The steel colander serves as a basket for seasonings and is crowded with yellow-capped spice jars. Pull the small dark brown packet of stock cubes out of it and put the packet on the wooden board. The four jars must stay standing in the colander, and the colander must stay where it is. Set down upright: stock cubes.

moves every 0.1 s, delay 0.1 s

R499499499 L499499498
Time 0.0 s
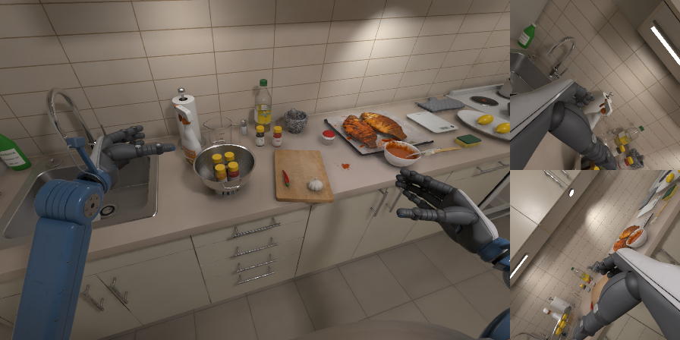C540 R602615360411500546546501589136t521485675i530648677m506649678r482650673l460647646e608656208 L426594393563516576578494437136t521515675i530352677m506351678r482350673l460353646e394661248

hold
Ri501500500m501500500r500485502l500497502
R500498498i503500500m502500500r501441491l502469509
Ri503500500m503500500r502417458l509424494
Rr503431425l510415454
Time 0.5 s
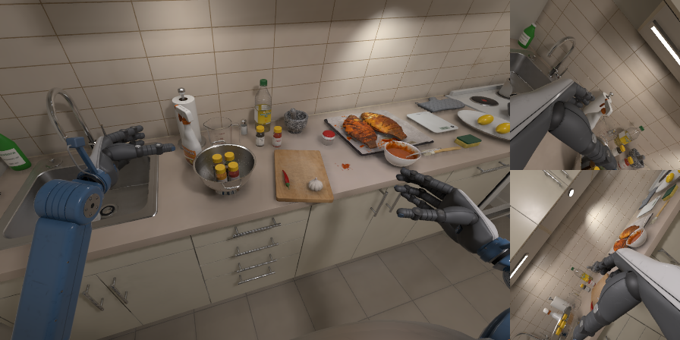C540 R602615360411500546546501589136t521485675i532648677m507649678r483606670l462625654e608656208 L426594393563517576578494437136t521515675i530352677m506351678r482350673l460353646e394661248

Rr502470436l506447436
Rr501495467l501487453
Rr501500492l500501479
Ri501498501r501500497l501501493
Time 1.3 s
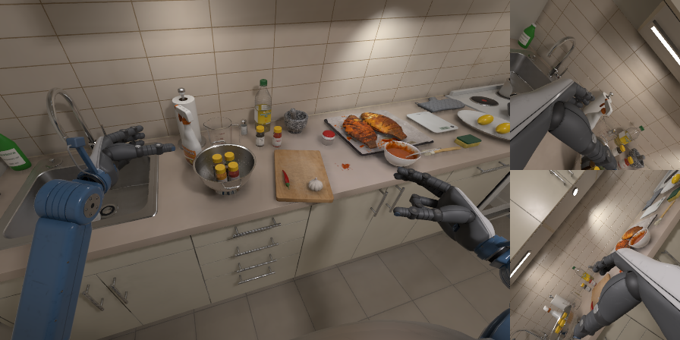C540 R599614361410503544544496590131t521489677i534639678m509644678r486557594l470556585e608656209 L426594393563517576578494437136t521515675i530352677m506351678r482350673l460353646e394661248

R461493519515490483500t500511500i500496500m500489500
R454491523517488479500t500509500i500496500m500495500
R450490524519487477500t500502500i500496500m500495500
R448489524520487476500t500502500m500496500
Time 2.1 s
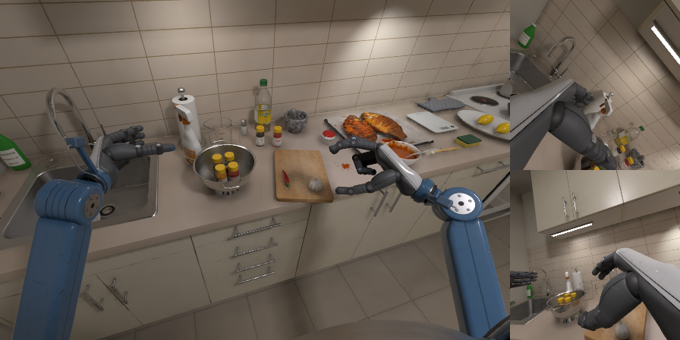C540 R559610380413543522489438578096t522510678i534628679m509627678r486557592l470556583e615662248 L426594392563517576578494438136t521515675i530352677m506351678r482350673l460353646e394661247

R446490523520488476500t500494499i500502499m500502500r500500502l500500502
R446491522520488476500
R447492521520488477500
R448492520520489479500
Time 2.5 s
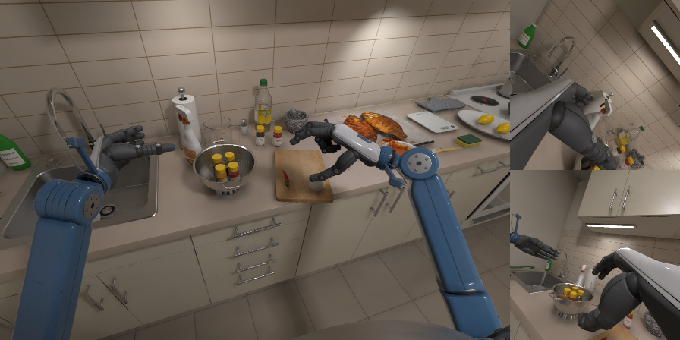C540 R536608390428565522451429551103t522504677i534629678m509628678r486557594l470556585e622654276 L426594392563517576578494438136t521515675i530352677m506351678r482350673l460353646e394661247

R450493519519489479500e494477561
R451494519518489480500
R451496519518489480500
R452498518518490481500e465487553
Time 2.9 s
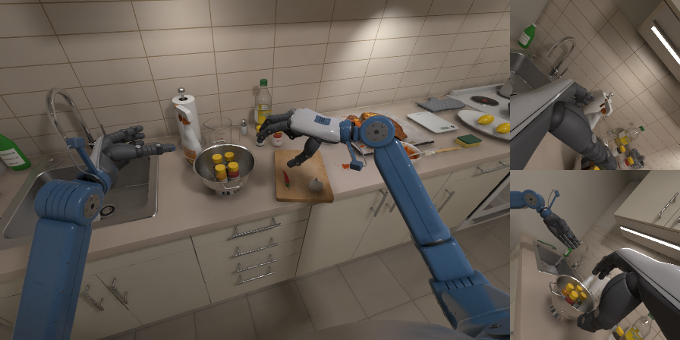C540 R516607400446579530423440521103t522504677i534629678m509628678r486557594l470556585e621643303 L426594392562517576578494438136t521515675i530352677m506351678r482350673l460353646e395661247

R452498518518489481500e447496549
R448500518519488480500e449489549
R445502519520488478500e458477548
R445507519520488477500e461473544
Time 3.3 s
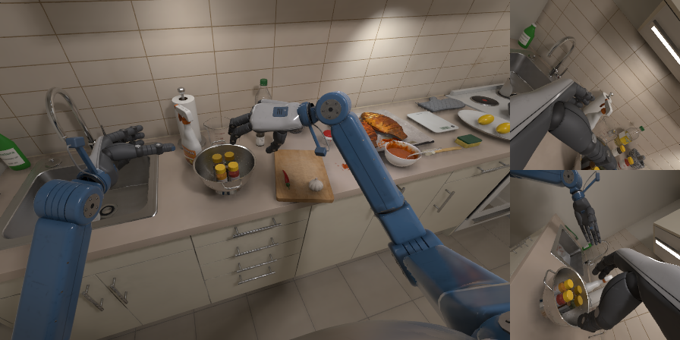C540 R495608409465583544407465492104t522504677i534629678m509629678r486557594l470556585e604637325 L426593392562517576578494438136t521515675i530352677m506351678r482350673l460353646e395661247

R447510519519488478500e461475538
R454513516515490484500
R463515513510494491500
R476514509505497496500
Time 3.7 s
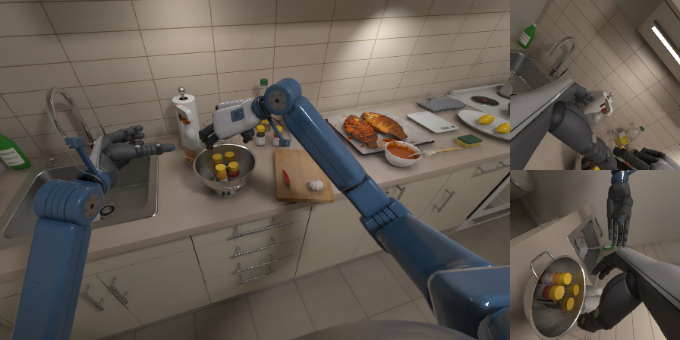C541 R475613418481578560404498472104t522504677i534629678m509629678r486557594l470556585e589626341 L426594392563517576578494438136t521515675i530352677m506351678r482350673l460353646e395661247

R486510504
R494504501
hold
hold
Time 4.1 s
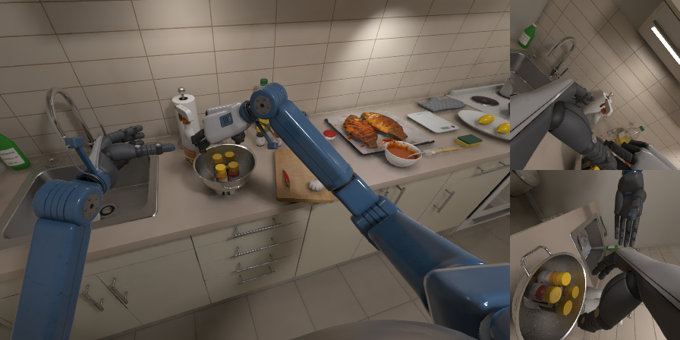C541 R470617421482577561404501471104t522504677i534629678m509629678r486557594l470556585e583626343 L426593392563517576578494437136t521515675i530352677m506351678r482350673l460353646e395661246

R500499499
hold
hold
R500498498
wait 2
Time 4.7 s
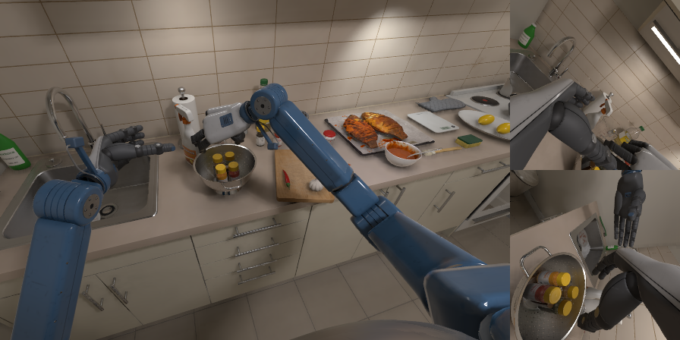C541 R470617421481577561404500471104t522504677i534629678m509629678r486557594l470556585e583626343 L426593392563517576578494437136t521515675i530352677m506351678r482350673l460353646e395661247

hold
R502504500
R504510501
R506520502
R507528503
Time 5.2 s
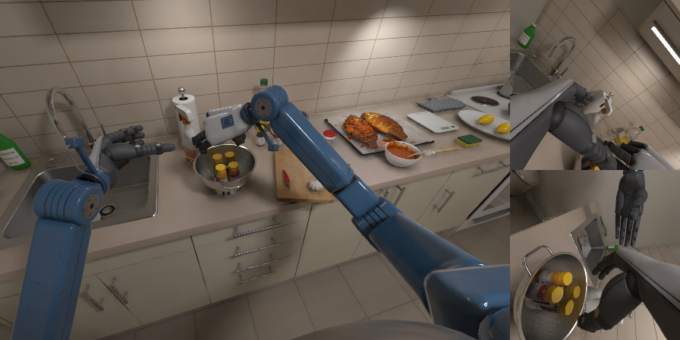C540 R470619421481577561404500471104t522504677i534629678m509629678r486557594l470556585e584627342 L426593392563517576578494437136t521515675i530352677m506351678r482350673l460353646e395661247

R505536502
R503537500
R501534499e500515486
R501529499
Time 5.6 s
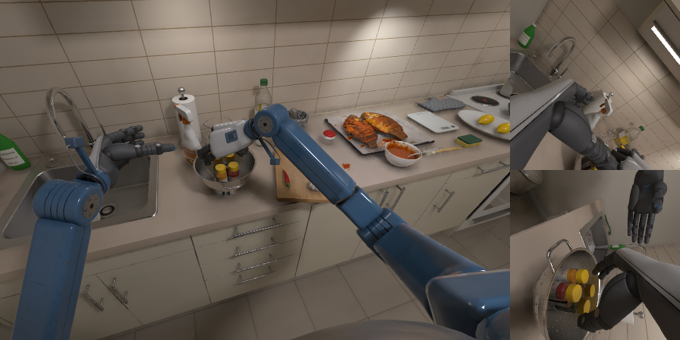C541 R472633422481577561404500471104t522504677i534629678m509629678r486557594l470556585e587633336 L426593392563517576578494437136t521515675i530352677m506351678r482350673l460353646e395661247

R500524499
R500520499
R500515499
R501511498
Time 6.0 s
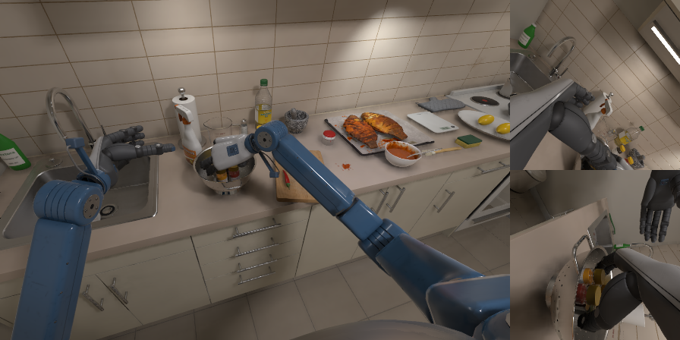C540 R472645423481577561404500471104t522504677i534629678m509629678r486557594l470556585e588637332 L426594392563517576578494437136t521515675i530352677m506351678r482350673l460353646e395661246

R500505498
hold
R500498499
Rt500501500i500497500m500498500
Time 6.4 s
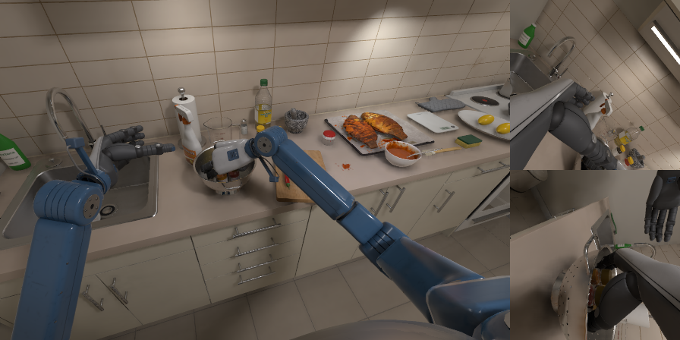C540 R472649423481577561404500471104t522504677i534629678m509629678r486557594l470556585e588639331 L426594392563517576578494437136t521515675i530352677m506351678r482350673l460353646e395661246

Rt500504500i500494500m500495500
Ri500494500
Rt500504500i500494500m500495500
Rt500504500i500494500m500495500
Rt500504500i500494500m500495500
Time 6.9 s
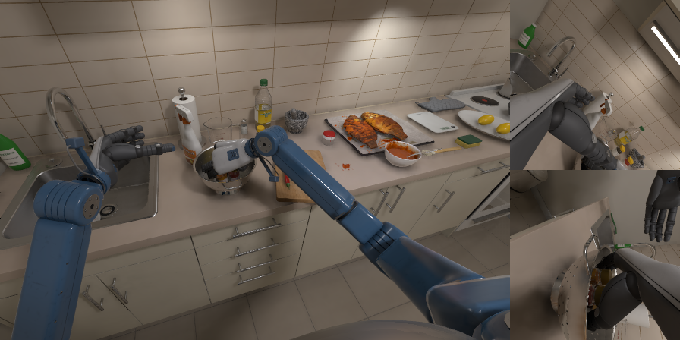C540 R472649423481577561404500471094t522508677i533622678m509623678r486557594l470556585e588639331 L426594392563517576578494437136t521515675i530352677m506351678r482350673l460353646e395661246

Rt500504500i500500501m500495500
Rt500504500i500502500m500495500
Rt499500500i500499500m501500500
Rt500505500i500495500m500498500r500500498l500500498
Rt500510500i500493500m500496499r500500496l501500496
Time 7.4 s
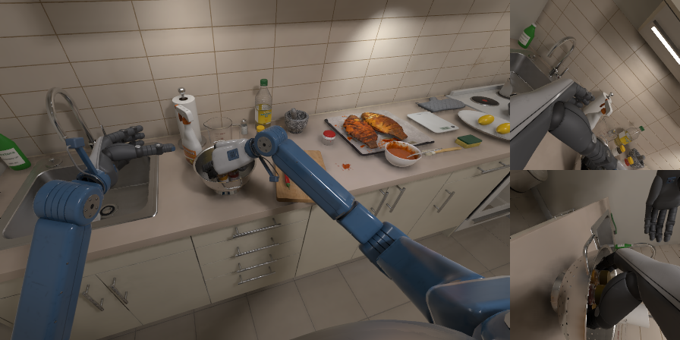C540 R472648423481577561404500471087t522511677i534620678m509618678r486557594l470556585e588639331 L426594392563517576578494437136t521515675i530352677m506351678r482350673l460353646e395661246

Rt500512500i500494500m500494499r500500496
Rm500494499r500500496l501501496
Rt501512499i499493499m500493499r500500496l501501496
Rr500500496
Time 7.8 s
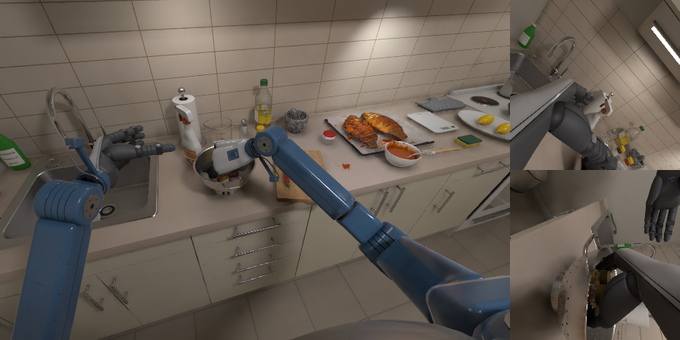C540 R472648423481577561404500471083t522514677i534617678m509618678r486557589l470556581e588639331 L426594392563517576578494437136t521515675i530352677m506351678r482350673l460353646e395661246

R500496499m500493499r500501496l500501497
R500492499r500501496l500501497
R500485498
R500480498t500512500r499501497l500501497
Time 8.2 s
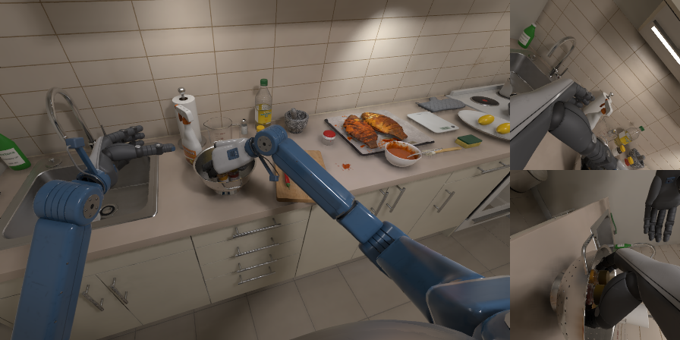C541 R472647423481577561404500471082t522513677i533617678m509617678r487557584l470558576e588638331 L426594392563517576578494437136t521515675i530352677m506351678r482350673l460353646e395661246

R501473499
R501469499r499502498l500501498
R500464499
R500460499e491487515
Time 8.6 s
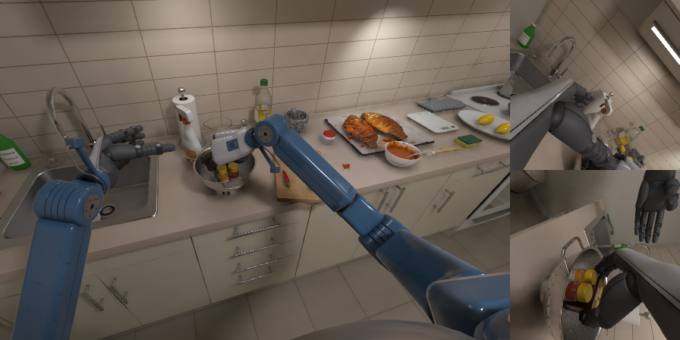C541 R472637422481577562404500471082t522513677i533616678m509617678r486558581l469559573e588634335 L426594392563517576578494437136t521515675i530352677m506351678r482350673l460353646e395661246

R500461499i500494500r500502499
R499465498
R499474499
R500484499
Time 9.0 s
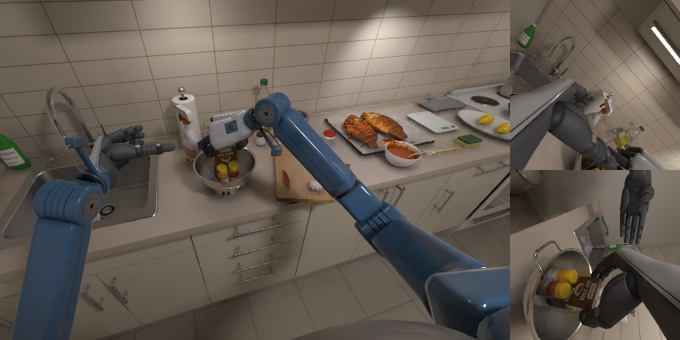C541 R472621422481577561404500471082t522513677i534616678m509617678r486560580l469559573e586628340 L426593392563517576578494437136t521515675i530352677m506351678r482350673l460353646e395661247

R501492499
hold
hold
hold
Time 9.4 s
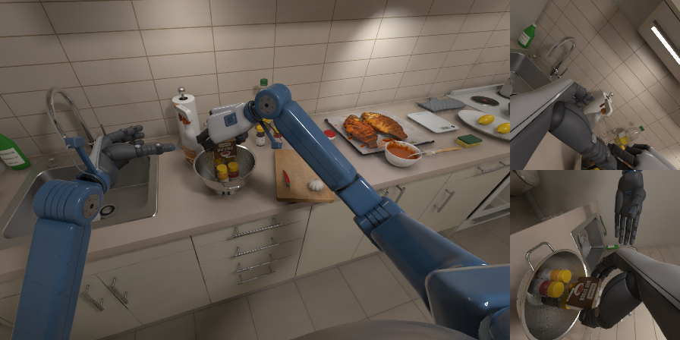C541 R472617422481577561404500471082t522513677i534616678m509617678r486561580l469559573e585626342 L426593392563517576578494437136t521515675i530352677m506351678r482350673l460353646e395661247

R506499501
R514498503
R527498507500501500500
R537497510500503500500
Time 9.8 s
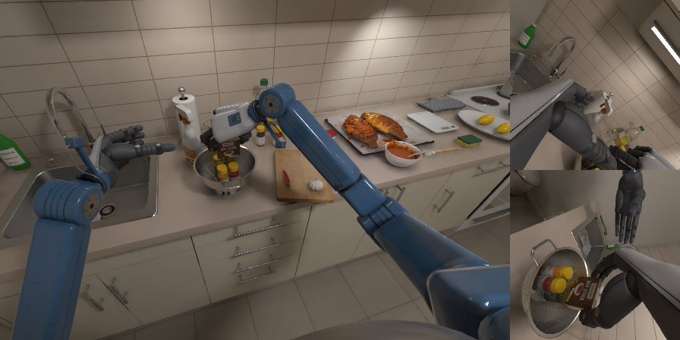C541 R477617424481577561404500471082t522513677i534616678m509617678r486561580l469559573e587626342 L426593392563517576578494437136t521515675i530352677m506351678r482350673l460353646e395661247

R546497512500505500500
R549496513500506500500e526498491
R551497514500508500500e525498490
R550498515500510500500e524497490
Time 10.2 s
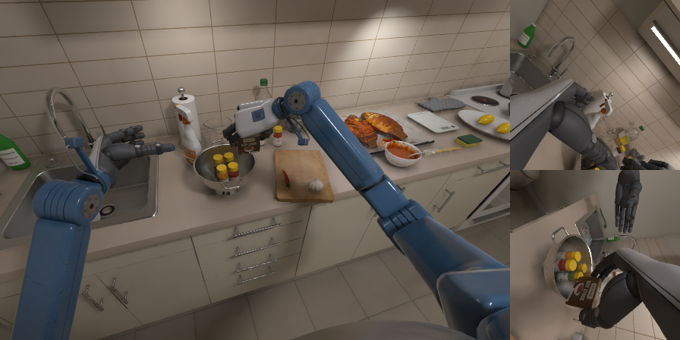C541 R496616430486576563402500478082t522513677i534616678m509617678r486561580l469559573e599625338 L426593392563517576578494437136t521515675i530352677m506351678r482350673l460353646e395661246

R550498515500511499500e524496490
R549499514500511499500e523497490
R549502514501511499500e522498489
R549506514501511499500
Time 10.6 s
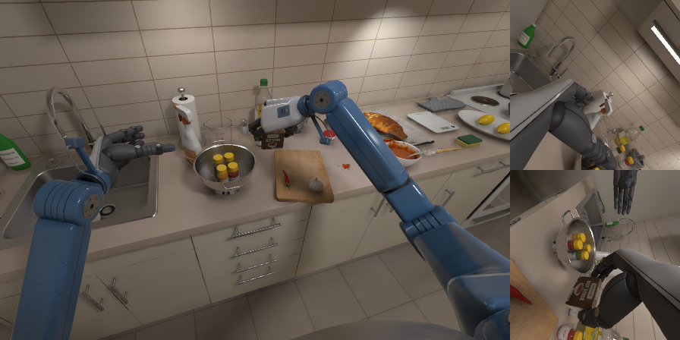C540 R519616437495577564400499494082t522513677i534616678m509617678r486561580l469559573e611624333 L426594392563517576578494437136t521515675i530352677m506351678r482350673l460353646e395661246

R548511514500511499500
R546516513500510499500
R542524512501508499500
R536530510501507500500
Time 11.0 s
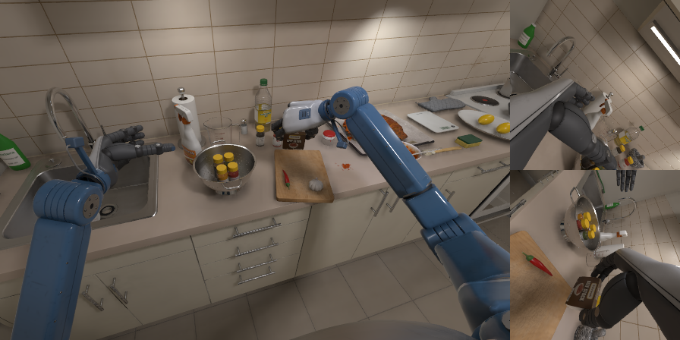C540 R540623444505577564400500509082t522513677i534616678m509617678r486561580l469559573e621623326 L426593392563517576578494437136t521515675i530352677m506351678r482350673l460353646e394661247

R526535506500505500500e504513484
R516535504500503499500
R507531501
R502526499
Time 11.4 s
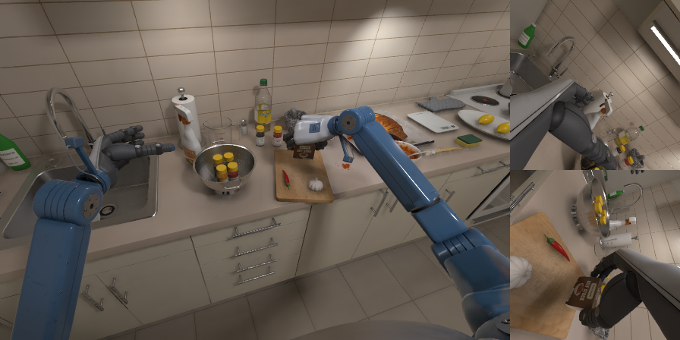C540 R551638447509577563401500515082t522513677i534616678m509617678r486561580l469559573e625628319 L426594392563517576578494437136t521515675i530352677m506351678r482350673l460353646e394661246

R500520498
R499515499
R499511498
R499508498
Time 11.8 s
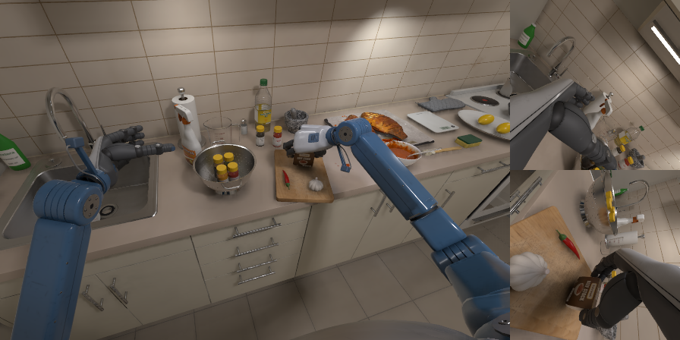C540 R551647447510577563401500515082t522513677i534616678m509617678r486561580l469559573e625631316 L426594392563517576578494437136t521515675i530352677m506351678r482350673l460353646e394661247

R499502499501500500500
hold
R499500499
hold
Rt501509500i500496500m500496500
Rt500503500i500499500m500498500
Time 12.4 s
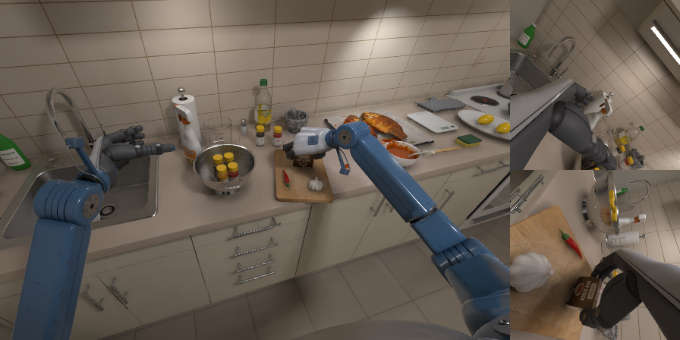C540 R551649447510576564401500515083t521513677i534617678m509617678r486561580l469559573e625632315 L426594392563517576578494437136t521515675i530352677m506351678r482350673l460353646e394661247

R499499499t500499500i500501500m500501500
R499498499
R499496499i500501500m500501500
R499491499t501500500i500501500m500501500
R499483498t500498500i500503500m500503500
R499468498t500494500i500509500m500508500r500499502l500499502
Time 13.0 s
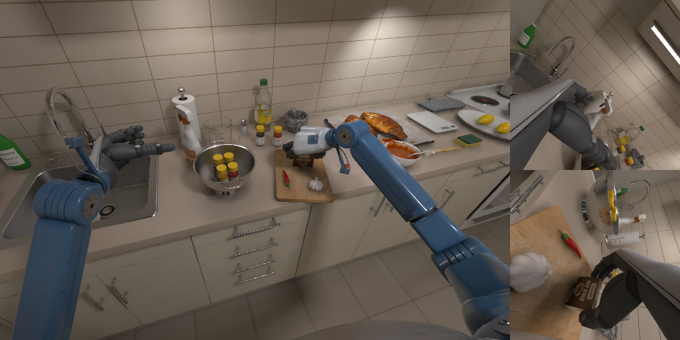C541 R551648447510576564401500515087t522511677i534618678m509619678r486561580l469559573e625631315 L426594392563517576578494437136t521515675i530352677m506351678r482350673l460353646e394661247

R499457496t500491500i500511500m500510500r500495505l501496504
R498453488t500494500i500507500m500507500r500497508l501497507e501487512
R497453479t500498500r500499505l501499504e504489508
R495460470t500501500r500500503l501500503
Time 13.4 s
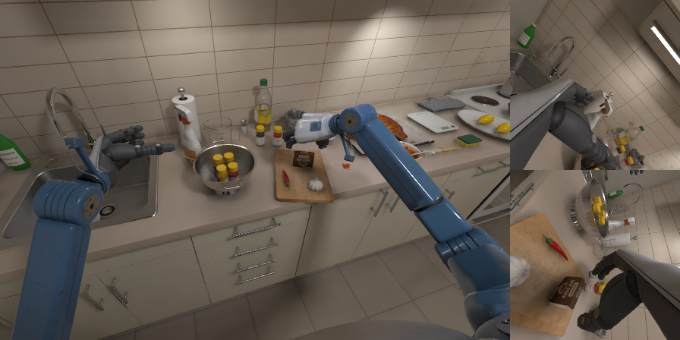C541 R551632445510576564401500515104t522503677i534629678m509628678r486557585l469556577e626626319 L426594392563517576578494437136t521515675i530352677m506351678r482350673l460353646e394661246

R494469466r500500503l500500502
R495480472l500500502
R497487483r500500503l500500502
R498495492r500500503l501500502
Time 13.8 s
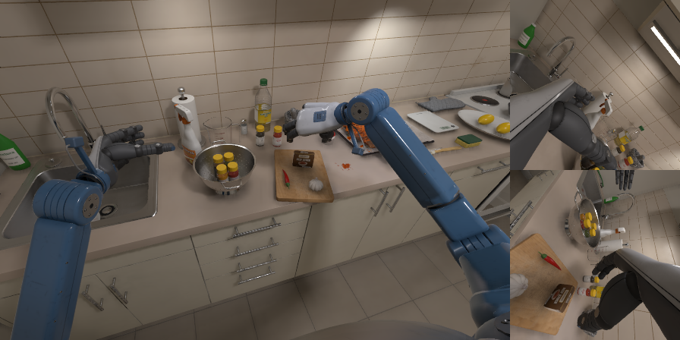C540 R549618433510576565401500515104t521504677i534629678m509629678r486557590l469556581e631622318 L426593392563517576578494437136t521515675i530352677m506351678r482350673l460353646e394661247

Rr500500503l501500503
hold
hold
Rr500500501l500500501
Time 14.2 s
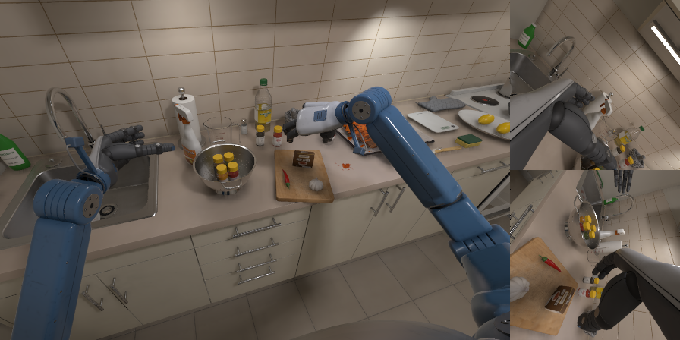C540 R549617431510576564401500515104t521504677i534629678m509629678r486557593l470556584e632622317 L426593392563517576578494437136t521515675i530352677m506351678r482350673l460353646e394661247

hold
R499498497
hold
hold
hold
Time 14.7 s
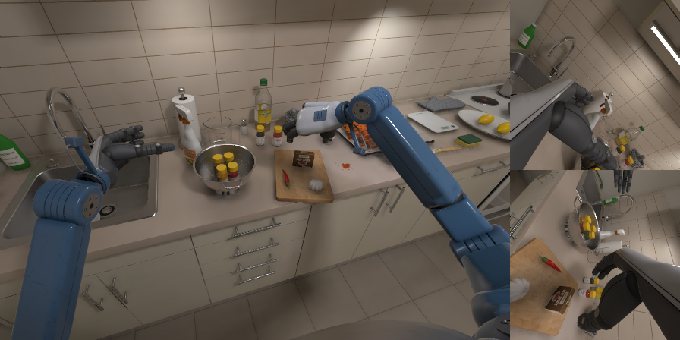C540 R549617431510576564401500515104t522504677i534629678m509629678r486557594l470556585e632622317 L426593392563517576578494437136t521515675i530352677m506351678r482350673l460353646e394661247

hold
hold
hold
hold
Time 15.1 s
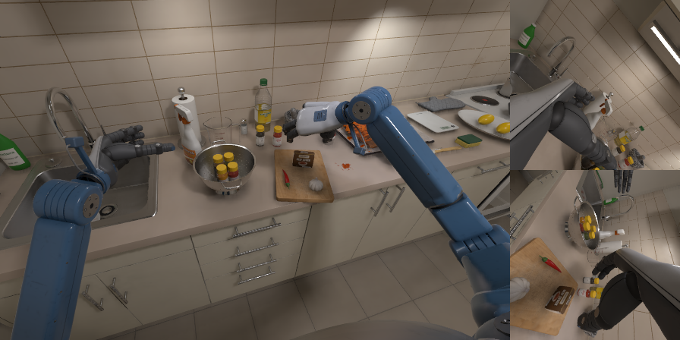C540 R549617431510576564401500515104t521504677i534629678m509629678r486557594l470556585e632622317 L426593392563517576578494437136t521515675i530352677m506351678r482350673l460353646e394661247

hold
hold
hold
hold
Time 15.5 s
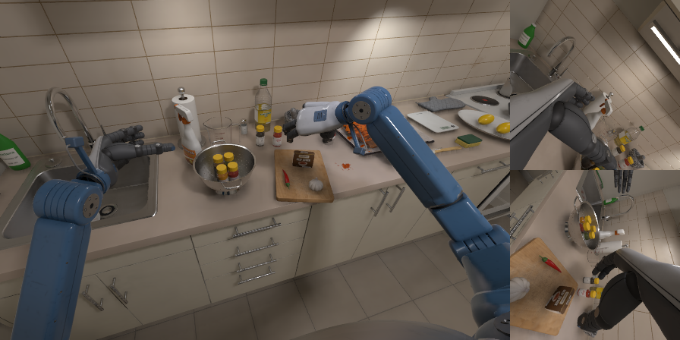C540 R549617431510576564401500515104t522504677i534629678m509629678r486557594l470556585e632622317 L426593392563517576578494437136t521515675i530352677m506351678r482350673l460353646e394661247

done
